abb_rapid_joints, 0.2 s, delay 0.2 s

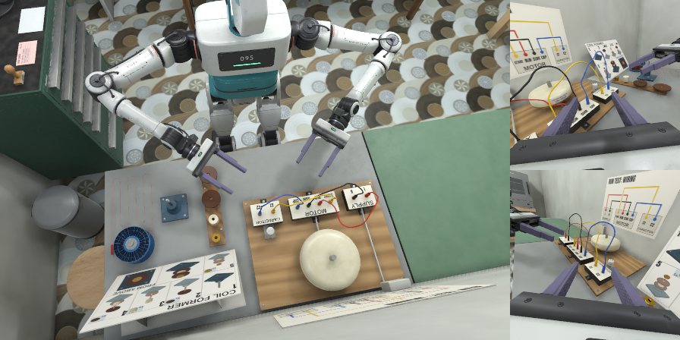R joints 98 62 -107 115 -85 7 -6, 557 -90 145, 58 76 -30, 80 -60 0, 80. L joints 74 78 -84 124 -124 8 27, 539 176 143, 72 -65 -24, -66 -75 1, 80. Torso joints 289. Base. Camera 915 -83 1135, -36 6 -93, 13 99 1
T_ROB_R: MoveAbsJ [97.5,62.2,-106.8,114.7,-85.4,6.9,-5.8], vmax, fine, tool0;
T_ROB_R: g_MoveTo 79.9;
T_ROB_L: MoveAbsJ [73.9,78.5,-84.2,123.6,-124.0,8.2,26.9], vmax, fine, tool0;
T_ROB_L: g_MoveTo 80.3;
Set_torso [289.1];
Set_base [0.0,0.0,0.0];

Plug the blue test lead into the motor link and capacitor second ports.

Stop;
